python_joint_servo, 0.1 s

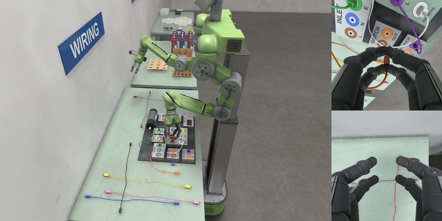R joints 20 -16 84 51 48 -119 113, 566 -339 1101, 41 0 -91, -1 -100 0, 30, tips 18 -23 147, 18 23 146, -18 23 147, -18 -23 147. L joints -12 -62 57 106 42 -145 87, 226 233 944, -12 29 -95, -93 -37 0, 0, tips 18 3 145, 18 -5 146, -18 -8 147, -18 8 146. Torso joints 820. Base. Camera 188 1299 1925, 7 -80 -59, -100 -8 0
right.servo_j([0.354, -0.275, 1.464, 0.889, 0.842, -2.071, 1.968])
right.gripper.move(0.030)
right.move_thumb(0.018, -0.023, 0.147)
right.move_index(0.018, 0.023, 0.146)
right.move_middle(-0.018, 0.023, 0.147)
right.move_ring(-0.018, -0.023, 0.147)
left.servo_j([-0.208, -1.086, 1.002, 1.858, 0.727, -2.530, 1.520])
left.gripper.move(0.000)
left.move_thumb(0.018, 0.003, 0.145)
left.move_index(0.018, -0.005, 0.146)
left.move_middle(-0.018, -0.008, 0.147)
left.move_ring(-0.018, 0.008, 0.146)
torso.move(0.820)
base.move(0.000, 0.000, 0.000)

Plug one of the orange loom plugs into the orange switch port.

right.servo_j([0.354, -0.274, 1.464, 0.889, 0.842, -2.071, 1.968])
right.move_ring(-0.018, -0.023, 0.146)
left.servo_j([-0.217, -1.060, 0.966, 1.846, 0.703, -2.494, 1.506])
left.move_thumb(0.018, -0.032, 0.116)
left.move_index(0.018, 0.044, 0.098)
left.move_middle(-0.018, 0.043, 0.098)
left.move_ring(-0.018, -0.043, 0.098)
